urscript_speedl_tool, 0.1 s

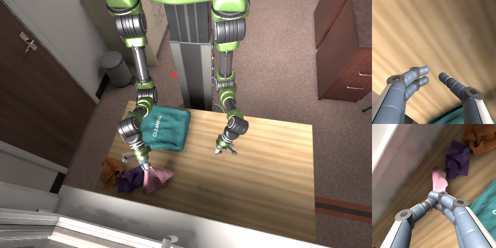R -307 976 269, -6 96 -28, -55 20 81, 0, tips 0 -1 143, 12 -1 145, -12 4 147. L 76 1120 387, 0 100 0, -84 0 -54, 18, tips 0 18 146, 12 -17 147, -12 -17 147. Base. Camera 2022, -10 89 44, 99 11 0

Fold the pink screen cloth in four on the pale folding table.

speedl(in_tool([-0.025, -0.045, -0.128, 0.15, 0.16, -0.01]), a=5) # right
rq_move(255) # right
set_thumb([0.000, 0.000, 0.000]) # right
set_index([0.000, 0.000, 0.000]) # right
set_middle([0.000, 0.000, 0.000]) # right
speedl(in_tool([0.000, 0.000, 0.000, 0.00, 0.00, 0.00]), a=5) # left
rq_move(219) # left
set_thumb([0.000, 0.000, 0.000]) # left
set_index([0.000, 0.000, 0.000]) # left
set_middle([0.000, 0.000, 0.000]) # left
set_base([0.000, 0.000, 0.00])
